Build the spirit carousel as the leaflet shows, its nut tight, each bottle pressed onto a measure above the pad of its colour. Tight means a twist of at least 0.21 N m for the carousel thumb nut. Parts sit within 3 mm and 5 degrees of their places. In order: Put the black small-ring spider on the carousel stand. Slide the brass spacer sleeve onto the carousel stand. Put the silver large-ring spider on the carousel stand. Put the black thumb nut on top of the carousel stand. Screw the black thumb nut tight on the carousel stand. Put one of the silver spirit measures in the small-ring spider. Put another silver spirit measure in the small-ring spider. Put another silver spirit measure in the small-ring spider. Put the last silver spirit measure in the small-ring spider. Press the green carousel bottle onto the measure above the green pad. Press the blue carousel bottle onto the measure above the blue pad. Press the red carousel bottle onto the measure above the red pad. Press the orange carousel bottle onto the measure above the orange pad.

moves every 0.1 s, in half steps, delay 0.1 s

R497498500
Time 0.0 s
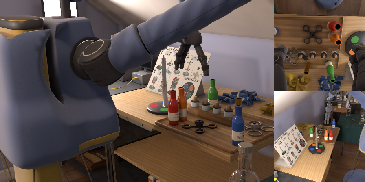C516 R557599670500600500444500583152t500408677i515590678m485590678e593505568

B498503497
B492510491
R494496502 B484519482
B476529473
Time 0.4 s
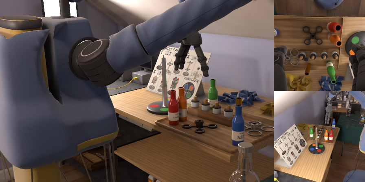C516 R554599667500600500447499585152t500408677i515590678m485590678e587505565

B469538464
B464545458
B461549454
B459552452
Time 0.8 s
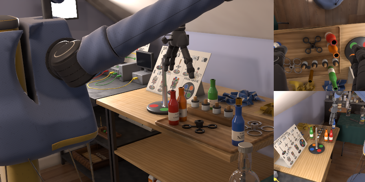C516 R537598659500600500457500590152t500408677i515590678m485590678e559505554

B459552451
B461550453
B464546457
B468540463
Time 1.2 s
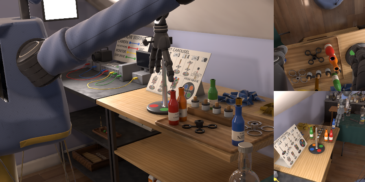C516 R518598652500600500469500595152t500408677i515590678m485590678e526506544

B474532470
B481522479
B490512489
hold
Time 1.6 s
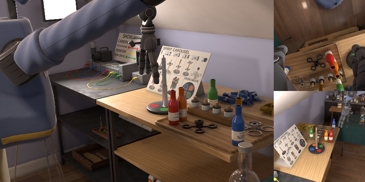C516 R508598649501600500475500597152t500408677i515590678m485590678e509506541

hold
hold
hold
hold
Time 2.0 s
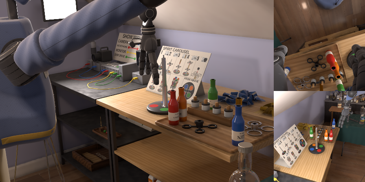C516 R509599649500600500476500597152t500408677i515590678m485590678e509506541

hold
hold
R501500502500498500500
R516506501502488493500e490490490
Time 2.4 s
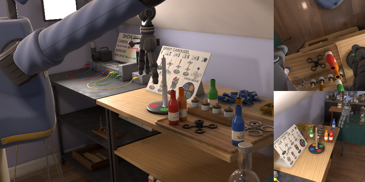C516 R509599649500600500475500597152t500408677i515590678m485590678e509506541

R537516500505474486500e478474481
R562536499510458477500e464460469
R582556496514446472500t500504500i500496500m500496500e467478452
R595568494517438472500t500512500i500488500m500488500e485528434
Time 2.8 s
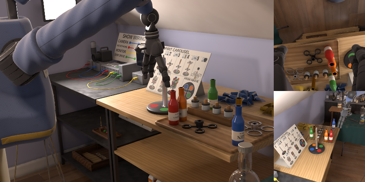C516 R521606649513599508450500586152t500409677i515589678m485589678e503499537

R602576496519436476500t500511500i500489500m500489500e503578418
R603584498523436478500t500510499i500490499m500490499e509606408
R600590500524436482500t500507499i500490499m500490499e508612414
R595592504525436484500t500506500i500489500m500489500e507614425
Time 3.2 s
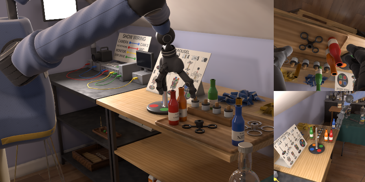C516 R543623649517594529416499554127t500424677i515573678m485573678e505516522

R592596509525438486500t500506500i500488500m500488500e510612443
R580594513523448490500t500507500i500488500m500488500e516598471
R565588517518458494500t500508500i500488500m500488500
R541570522514474495500t500508500i500488500m500488500
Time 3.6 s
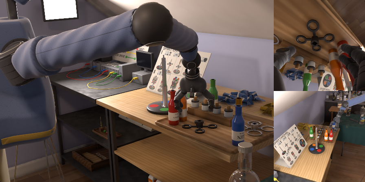C516 R560642652507588546402499519104t500432677i515558678m485559678e509534518

R521552522509486496500t500508500i500488500m500488500
R506528515t500509500i500488500m500488500
Rt500509500i500488500m500488500
Rt500510500i500488500m500488500
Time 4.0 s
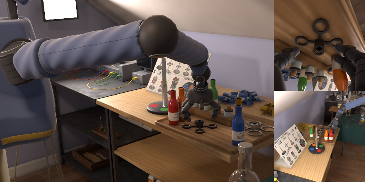C516 R563650655506586550401500512079t500443677i515544678m485544678e511540519

Rt500510500i500490500m500490500
Rt500512500i500495500m500495500
Rt500512500i500497500m500497500
R497496502t500512500i500498500m500498500
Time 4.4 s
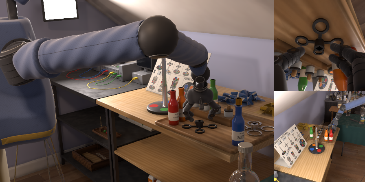C516 R563650655506586550401500513056t500457677i515535678m485535678e511540519

R495494504t500502500i500496500m500496500
Rt500506498i500492498m500492498
Rt500503500i500499500m500499500
Rt500508499i500498500m500498500
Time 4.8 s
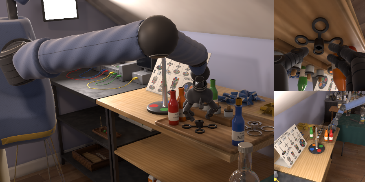C516 R563649655506586550401500513043t500464676i515529677m485529677e511540519

Rt500501501i500504501m500504501
R500504503
R504512505
R504522509499500498500
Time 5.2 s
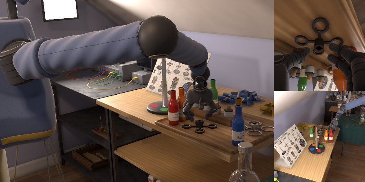C516 R563651656506586550401500512044t500466677i515533678m485533678e511541520

R504526515t500499500e512510516
R500526517
R499524516
R498516511t500509500i500492500m500492500
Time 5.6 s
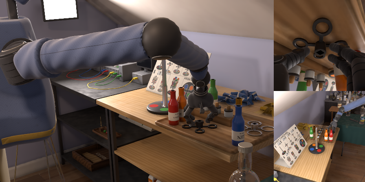C516 R564657659506587550401500512046t500465677i515533678m485533678e514543523

R498506507t500502500i500499500m500499500
R498500504t500509498i500493499m500493499
R497498502t500505500i500495500m500495500
hold
